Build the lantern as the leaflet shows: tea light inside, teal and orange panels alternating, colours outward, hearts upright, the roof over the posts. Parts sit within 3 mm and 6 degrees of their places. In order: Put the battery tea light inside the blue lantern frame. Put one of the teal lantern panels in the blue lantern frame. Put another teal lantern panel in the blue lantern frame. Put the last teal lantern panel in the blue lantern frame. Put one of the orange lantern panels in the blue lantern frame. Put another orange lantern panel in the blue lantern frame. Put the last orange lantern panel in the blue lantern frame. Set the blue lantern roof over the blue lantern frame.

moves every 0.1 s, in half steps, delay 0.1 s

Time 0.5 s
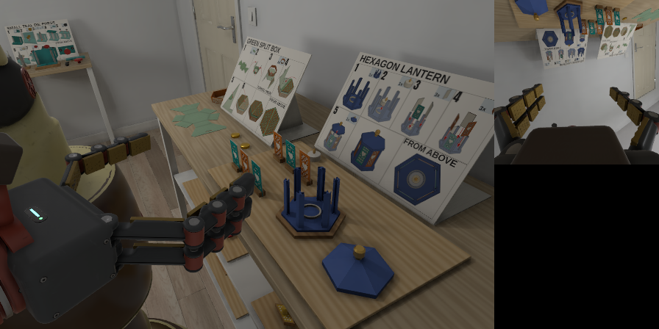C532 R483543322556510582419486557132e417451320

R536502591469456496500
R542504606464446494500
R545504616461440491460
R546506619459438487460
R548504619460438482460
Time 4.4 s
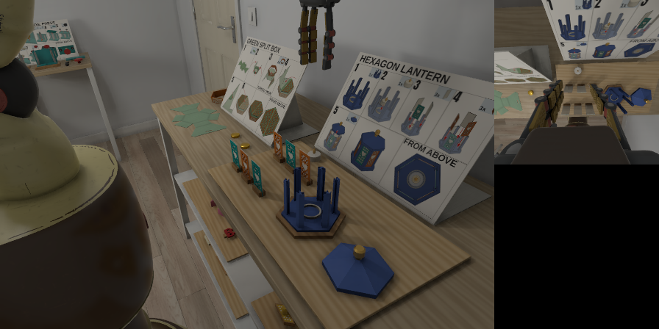C532 R539552450500600500544500410060e448448408

R497532497e510542505
R497540497e510548505
R499544498e511550507
R499546498e511550507
R499540498e511548507
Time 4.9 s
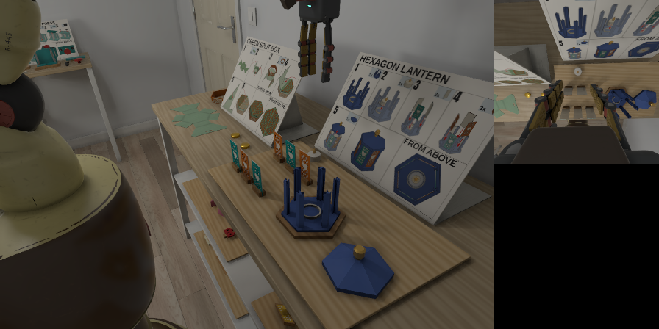C532 R539561450500600500544500410060e449455408

R497534499e508546506
R497534499e508546506
R497536499e508546506
R499536498e510546505
R499532498e508544506
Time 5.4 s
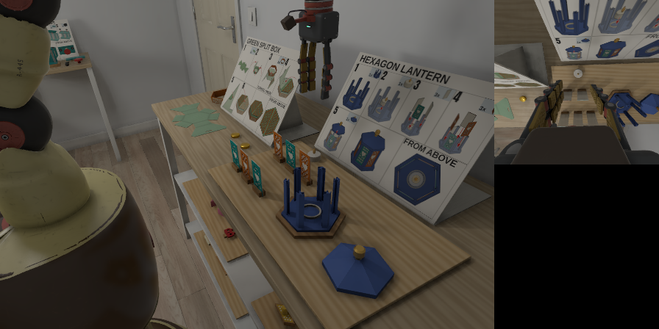C532 R539571450500600500544500410060e449465408

R497534497e508544506
R497532499e508544506
R497534499e508546506
R499534498e508546506
R499536498e508546506
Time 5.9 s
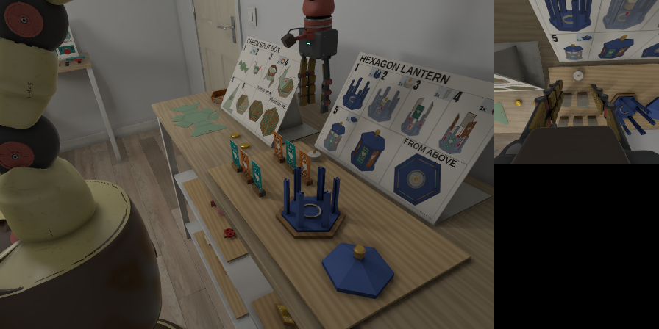C532 R539580450500600500544500410060e449475409

R499534498e508546506
R497534499e508546506
R497534499e508546506
R497534499e508546506
R499536498e508546506
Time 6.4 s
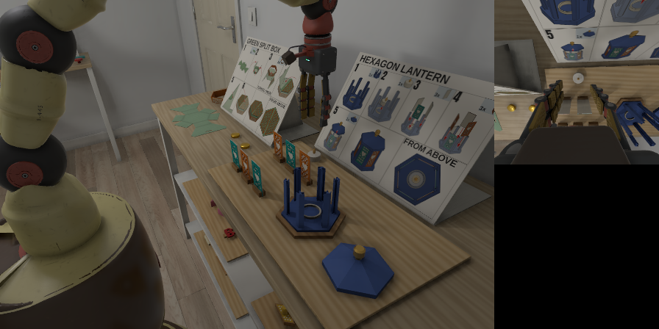C532 R539590450500600500544500410060e449485408

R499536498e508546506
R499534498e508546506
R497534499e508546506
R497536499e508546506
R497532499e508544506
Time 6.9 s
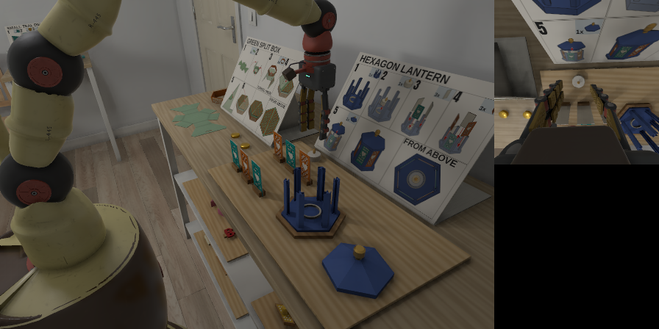C532 R539600450500600500544500410060e449494409

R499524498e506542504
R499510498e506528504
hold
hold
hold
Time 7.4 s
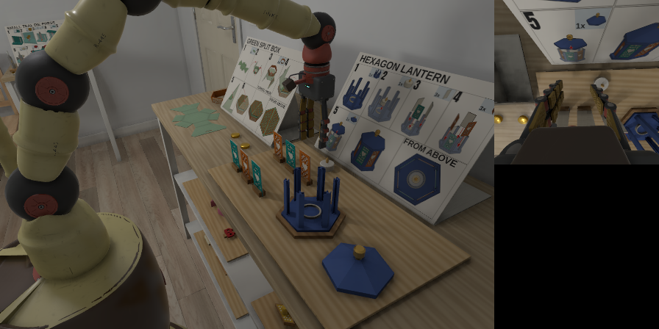C532 R539605450500600500544500410060e448501408

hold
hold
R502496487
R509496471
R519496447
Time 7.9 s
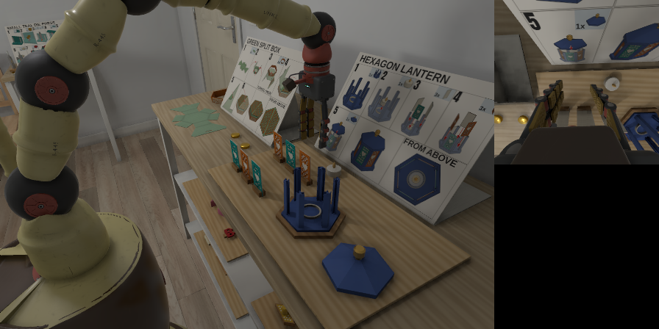C532 R539605450500600500544500410060e449501408

R530498428498502501500
R536496415
R535496418
R525500438
R513504464
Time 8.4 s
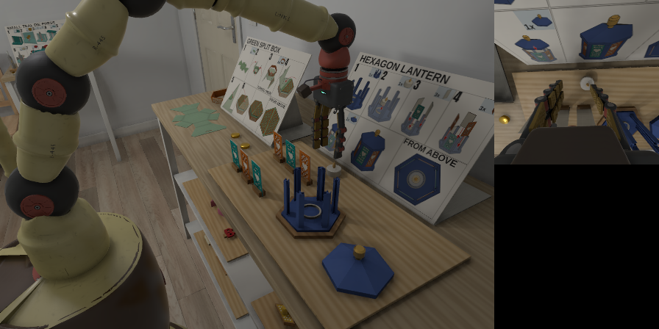C532 R547605433499600500544500410060e452501402

R504504486
hold
hold
hold
hold
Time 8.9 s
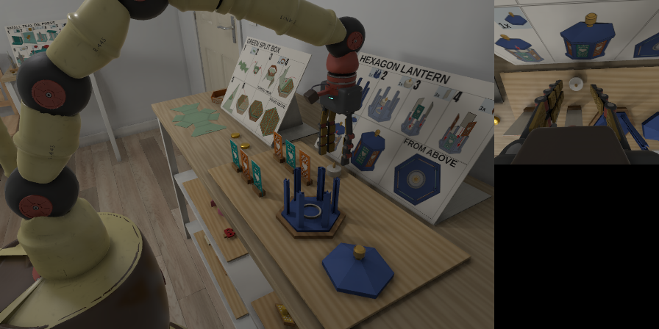C532 R549606428499600500544500410060e453502400

hold
hold
R498496501
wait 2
R498508501
R496520501
R496532501
R498534501
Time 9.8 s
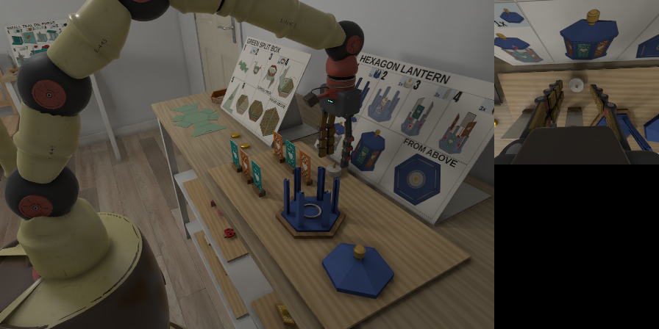C532 R549609428499600500544500410060e454503400

R498532501
R498526501500500500468
R496514499
hold
hold
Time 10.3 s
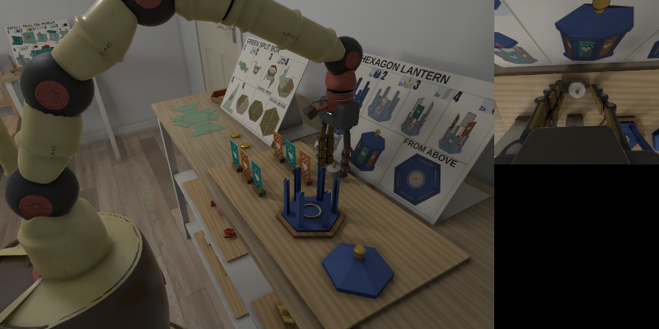C532 R549616428499600499544500410060e456505401

R498496501
hold
hold
hold
hold
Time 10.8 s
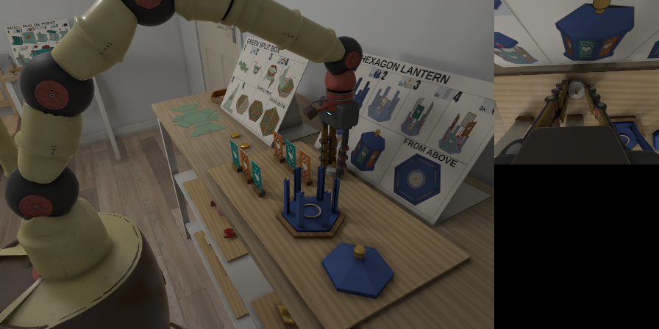C532 R549616429499600499544500410035e456505401

hold
R497494499500500500492
R497480499
R499460498
R500428500
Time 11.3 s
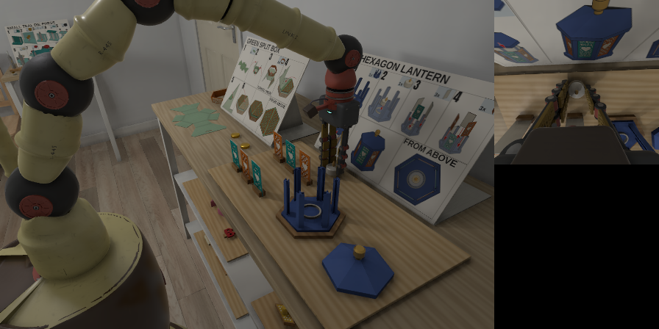C532 R549614429499600499544500410034e456505401

R497404499
R496380499
R490376491500500500500
R475394460
R458424424
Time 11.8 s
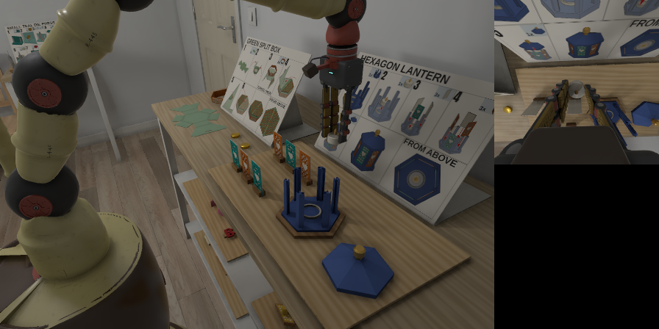C532 R548589427500600500544500410034e449498399

R444456397
R438478386
R435492383
R437498387
R442512397
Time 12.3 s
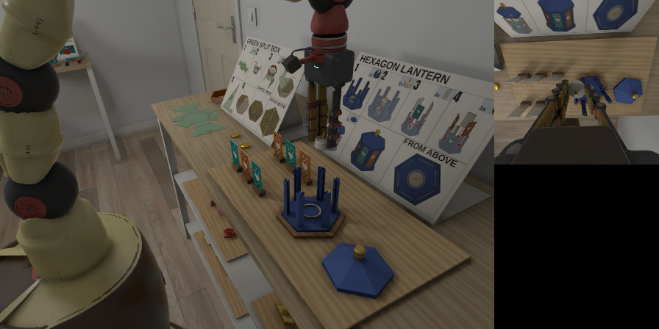C532 R534581401500600501544501410034e434489388

R451532415
R469560447
R488580477
R496592495
R498588501
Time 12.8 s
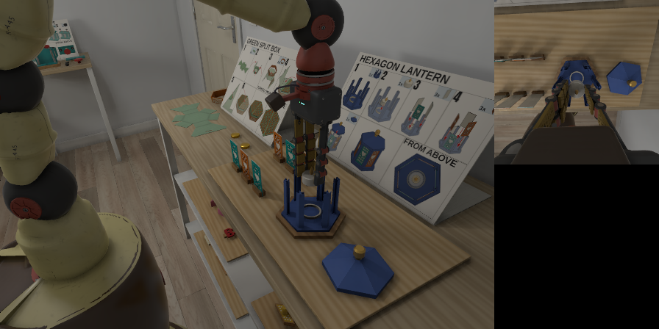C532 R526594386499600500544500410034e428487383

R496568499
R496544499
R496522499
R498508501
hold
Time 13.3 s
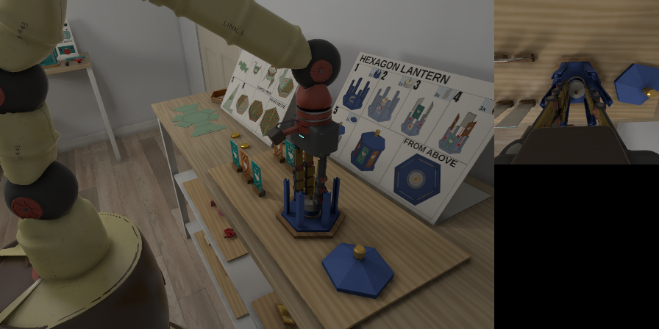C532 R526608386499600500544500410034e433490383

hold
hold
R498504501
R499514503
R499518503
R499512503
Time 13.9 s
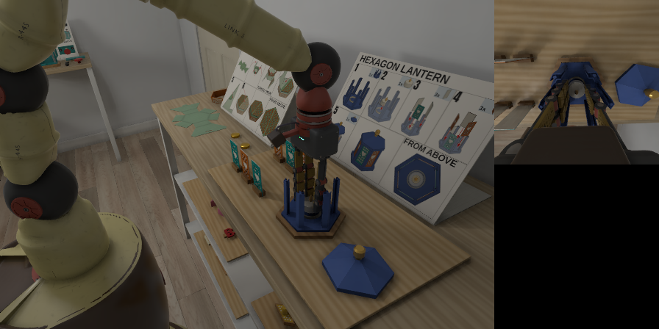C532 R526610386499600500544500410034e434490383

R498508501
R496506499
hold
hold
R498500501
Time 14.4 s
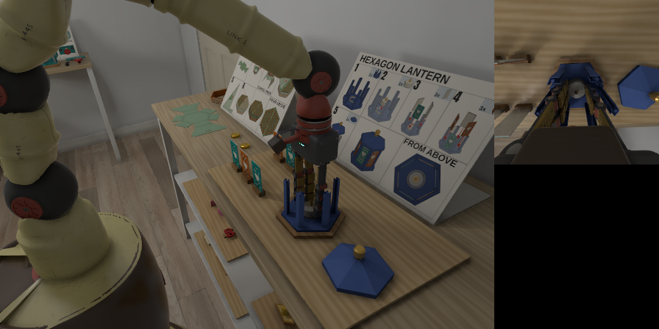C532 R526612386499600500544500410034e435491383

hold
hold
R498496501
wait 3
R497496499500500500510
R497496499500500500509
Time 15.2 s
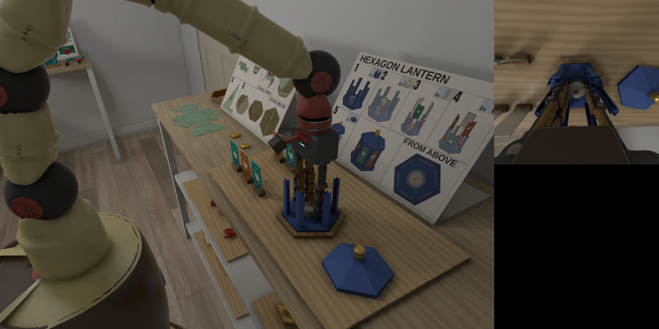C532 R526612387499600500544500410034e435491383

hold
hold
hold
hold
R496492501
R496480501
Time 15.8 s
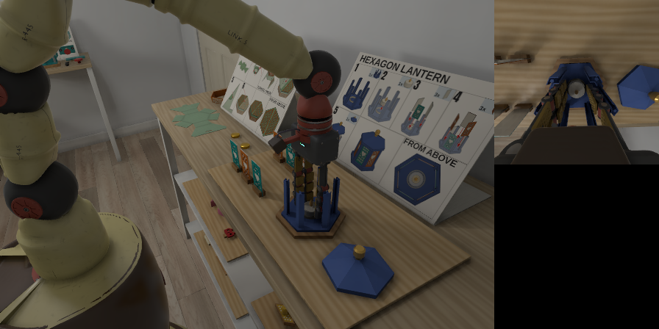C532 R526612386499600500544500410043e435491383

R496456501
R498426501
R498404501
R498394501
R490400508501494497477
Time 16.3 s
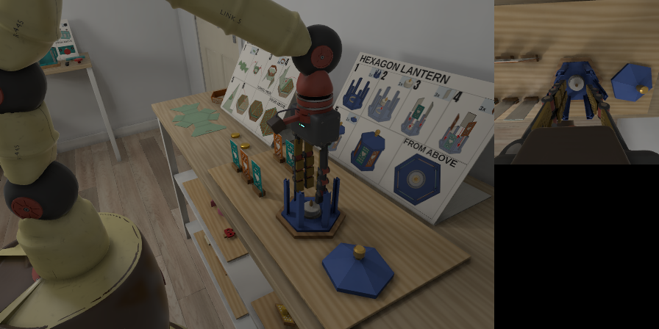C532 R526600386499600500544500410043e430488383

R478416527504478492500
R461440552507460489500
R445468572512444485500
R436492584516434484500
R433504587519428483500
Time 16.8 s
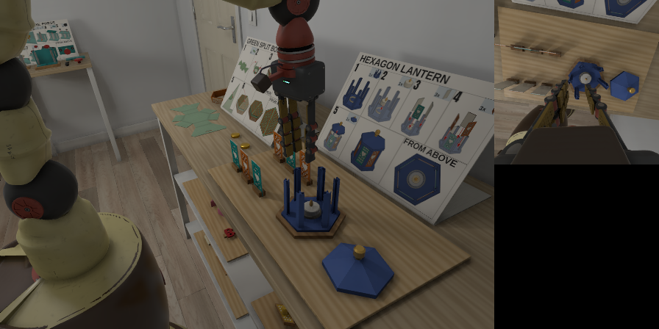C532 R520582395506600505564500423032e415483383

R434506589523428486500
R434506589524428489500
R432506590525428491500
R432504590528428494500
R431504588527428499500
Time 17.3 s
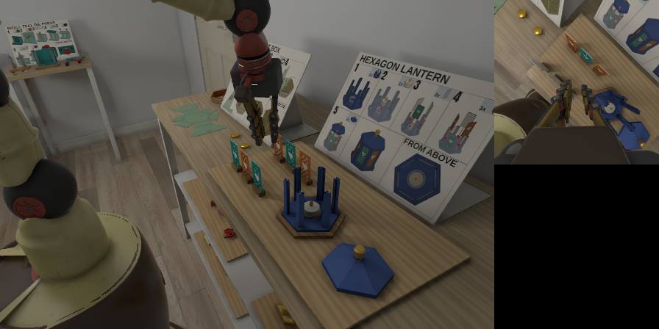C532 R503584418508596528597499475020e401481383

R431504588529428503500
R434510583527430503500
R442520571524440507500
R455532554517454507500
R475536530510474505500
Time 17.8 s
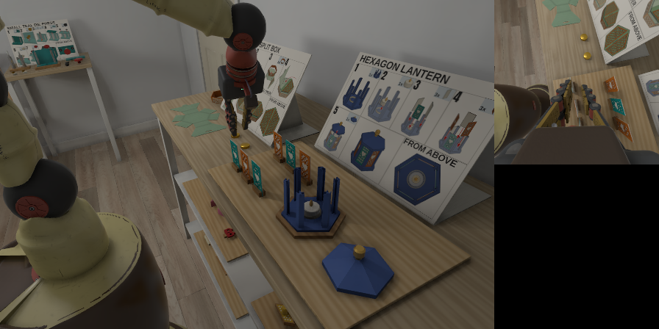C532 R487586439485587546595499533020e405482385

R489530510505490502500
R496516499
hold
R499500498
hold
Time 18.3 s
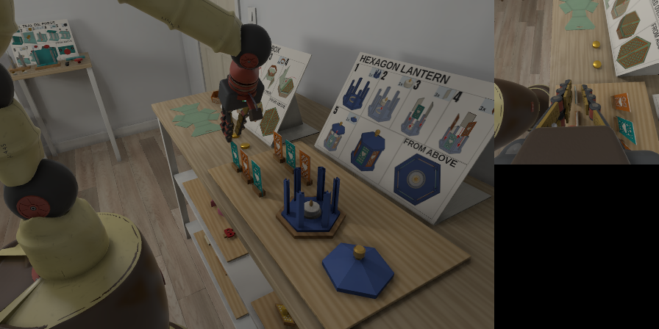C532 R483593443477585548590500543020e410484387

hold
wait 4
R499498496
hold
R499496498
hold
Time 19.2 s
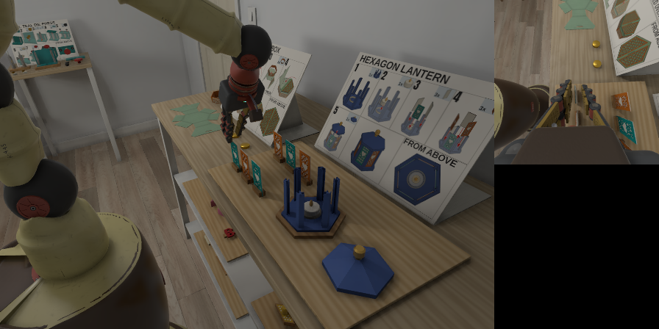C532 R484593442477585548590500543020e410484387

hold
R497508497
R495518498
R495522498
R495520498501498502479
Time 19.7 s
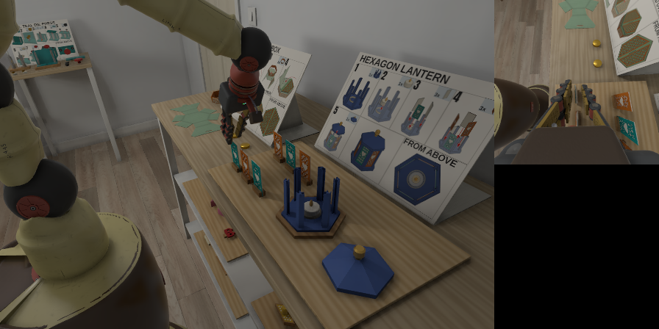C532 R483595442477585548590500543020e411484387

R495512498
R497504497500500500500
hold
hold
hold
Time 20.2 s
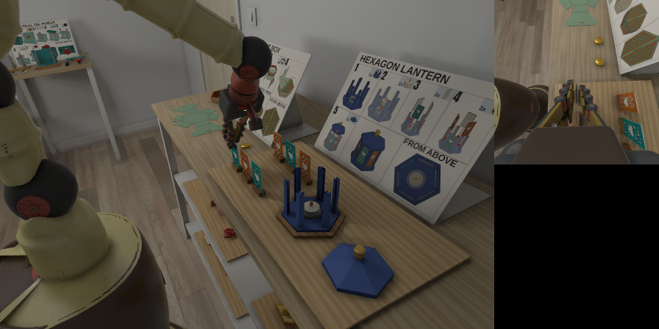C532 R483598442476585548590500544007e412485387

hold
hold
hold
hold
R498494501
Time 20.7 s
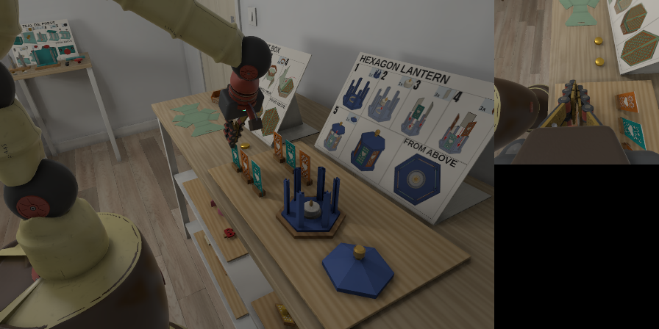C532 R483598442476585548590500544001e412485387

R498482501
R499466498500502500500
R499446498500512500500
R499428498500524500500
R499408498500542500500
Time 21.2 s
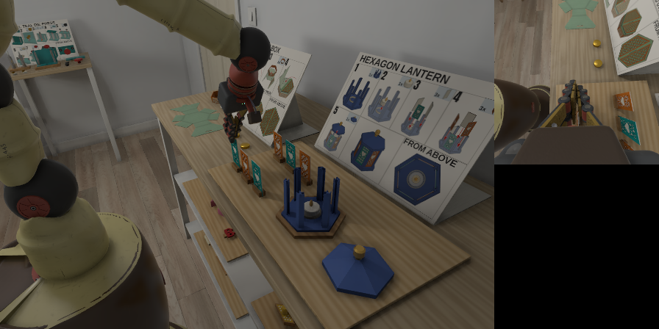C532 R483592442478585548591501541001e409484386

R502396495500556500500
R514400485500568500500
R529418473500572500500
R545446459503574501500
R555466446503574501500
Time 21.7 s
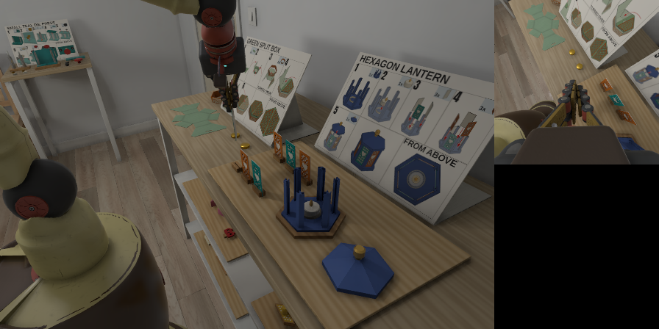C532 R486570440503585553600500493001e386480381

R564484435500574500500
R568494427498574501500
R569500425499576498500
R570498427499576498500
R570496427499576498500
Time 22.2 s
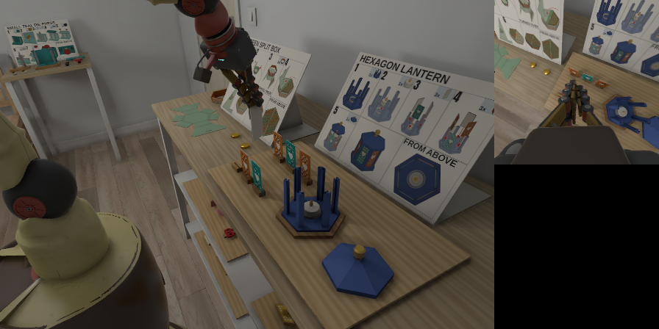C532 R502566424533585541576502435001e379480380

R571498424498576501500
R571500424498576501500
R570502427497576499500
R561504434499568498500
R550508444499556498500
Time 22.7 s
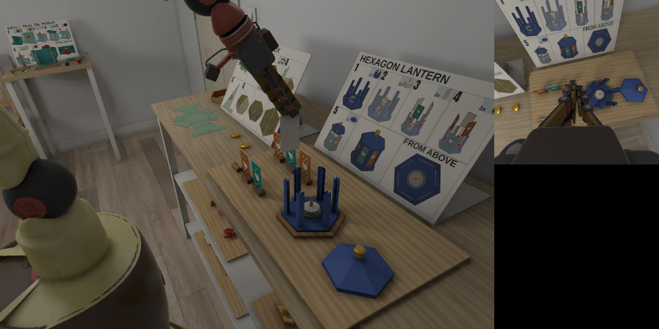C532 R519566406550585512520502402001e385479381

R532516463497536499500
R515522482497520499500
R502518493
R497508497
hold
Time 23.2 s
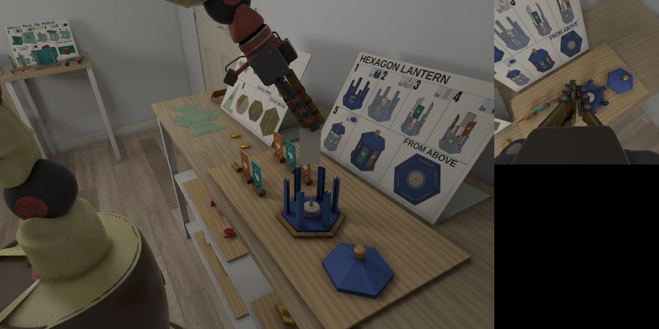C532 R527571398552585496491501400001e393480382

hold
R499498498
hold
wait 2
R497500497
R499504496499500498500
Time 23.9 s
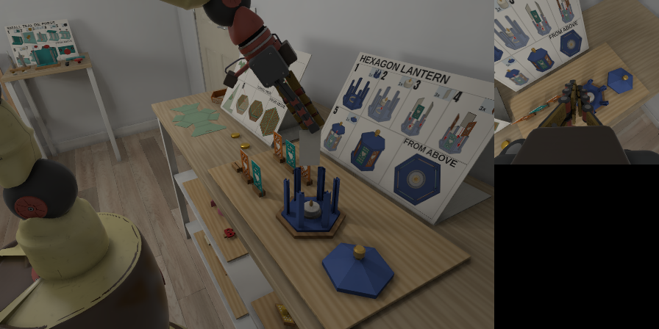C532 R527571398552585496491501400001e393480382

R499510496
R497514499
R497524499
R497536499
R499552498
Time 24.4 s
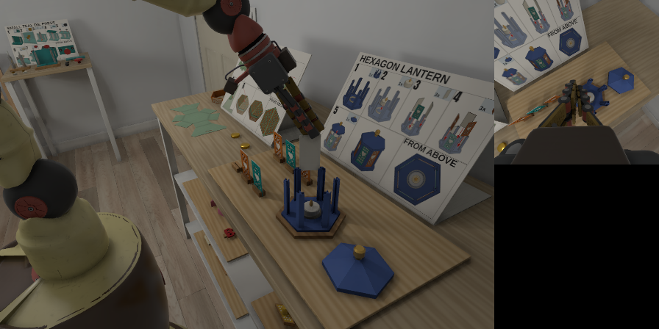C532 R527575398553585496491501400001e394480382

R499560498
R499560498
R497556499
R496544499
R496530499
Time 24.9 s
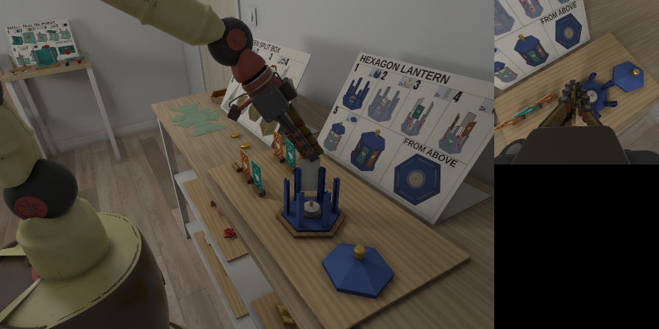C532 R527589398553585496491501400001e399482383

R497516499
R499510498
hold
hold
hold
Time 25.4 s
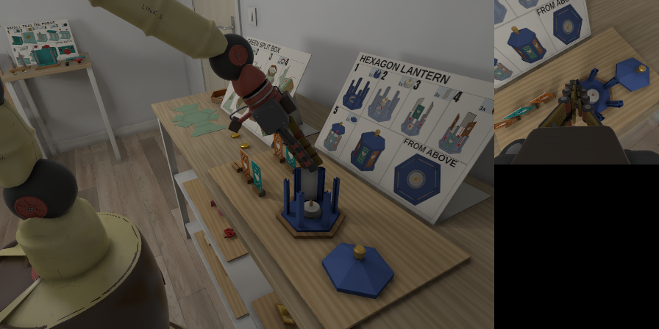C532 R527594398553585496491501400001e402482384

R497498499500500500510
R497498499500500500508
hold
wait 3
R500488500
R498476501
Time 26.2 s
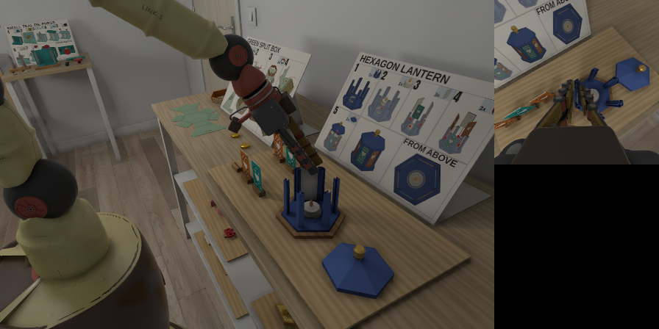C532 R527595398553585496491501400014e402482384

R497460510500508500506
R494450525500520500500
R493456547500536500500
R490476567501552502500
R488492581501562502500
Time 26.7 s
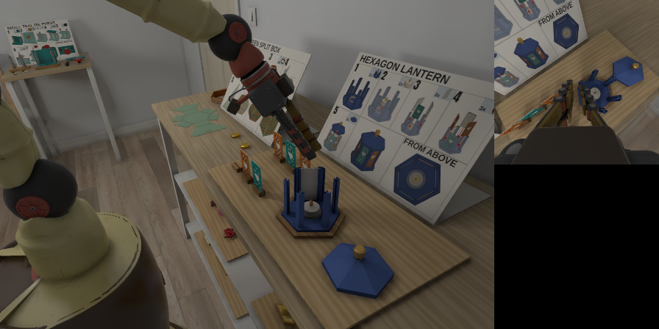C532 R526586402552585489479501402014e399482384

R486498588500568500500
R485496590500570500500
R483496591500572500500
R484502586501568502500
R486518573501558502500
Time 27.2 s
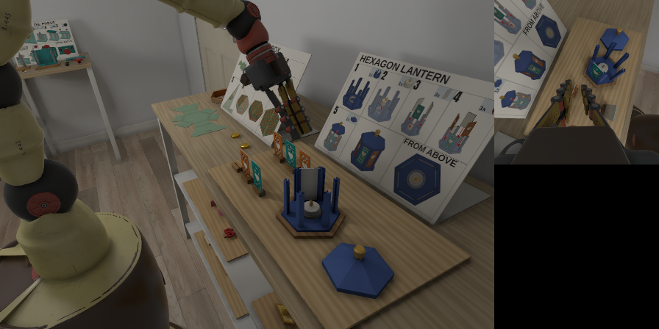C532 R523585424537585462429500430020e415486398

R489530553503544501500
R494534525502524499500
R498526505502510499500
R499514496
R499504498
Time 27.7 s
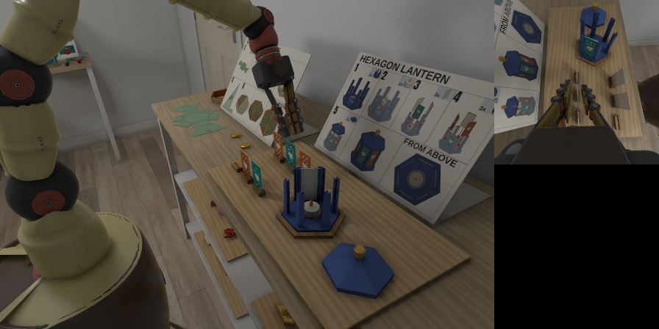C532 R521591436523584452410500457020e427493410

hold
hold
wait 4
R499498496
hold
hold
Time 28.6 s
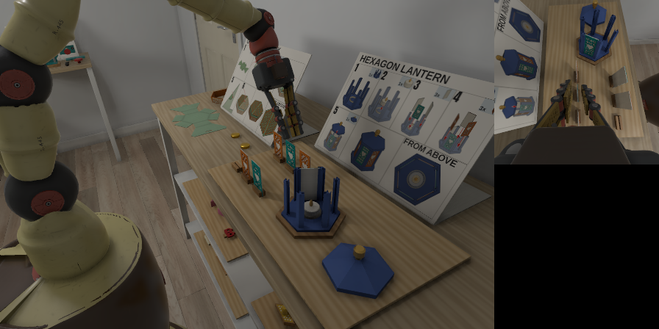C532 R521592436523585452410500457020e427493410

R501496496
hold
hold
R499506496
R498516494
R499524492
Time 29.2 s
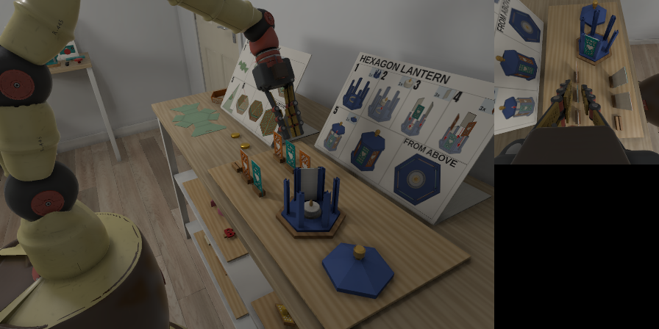C532 R521593436523585452410500457020e427493410

R500522494500500500480
R500514494
R499504496
hold
hold
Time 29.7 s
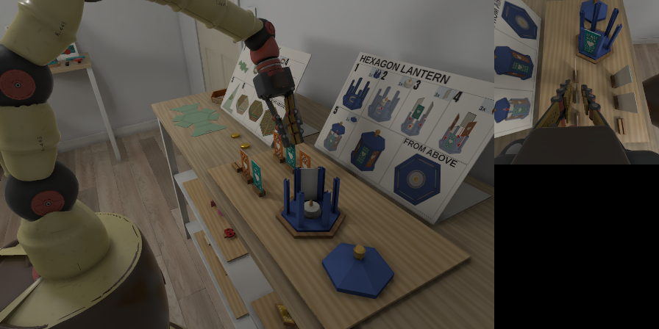C532 R521598435523585452410500457019e429494411

hold
hold
hold
hold
hold
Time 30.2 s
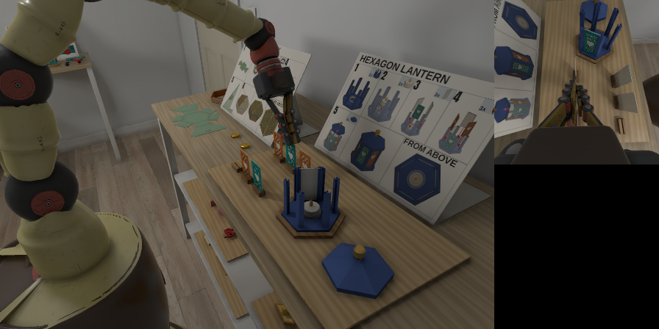C532 R521598435523585452410500457001e429494411

hold
R499484496
R499466496
R499434496
R497412497
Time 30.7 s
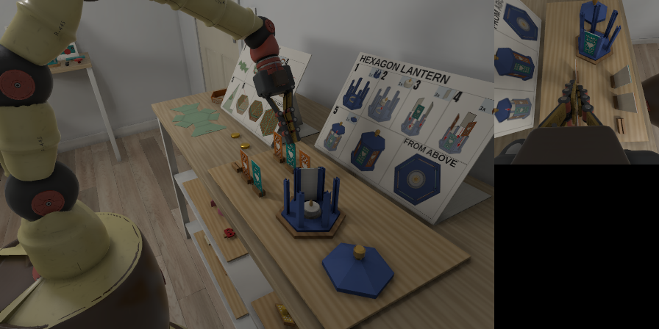C532 R521595435523585452410500457001e428494410

R499392492
R497382480
R496396446
R491426408
R488464377498502501500
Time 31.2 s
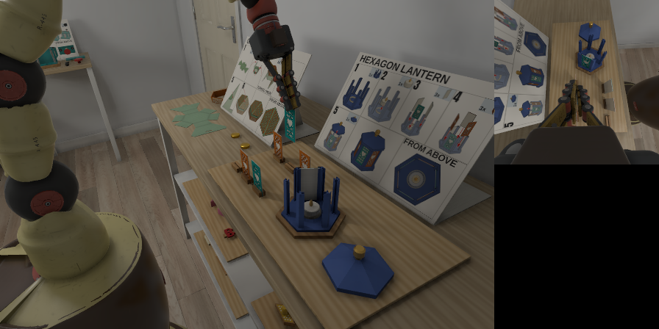C532 R521570431523585453410500456001e421488404

R487484367
R486498365
R487500367500502500500
R486502369
R486504378
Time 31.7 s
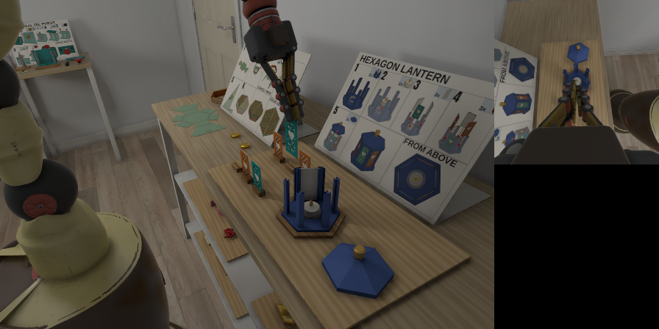C532 R518566399522585453410500457001e409483390

R490514410497500499500
R496524453
R499524485
hold
R497502499
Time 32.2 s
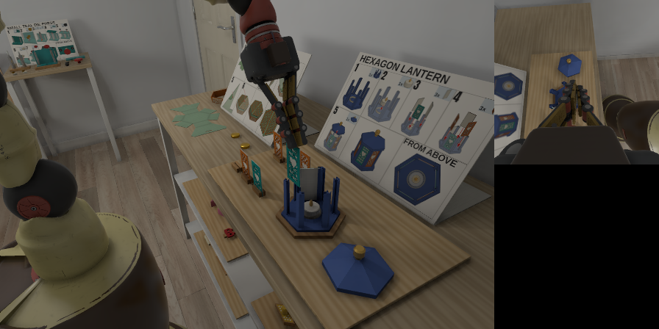C532 R516570381522585452409500458001e404482386

hold
hold
hold
hold
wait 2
R496496501
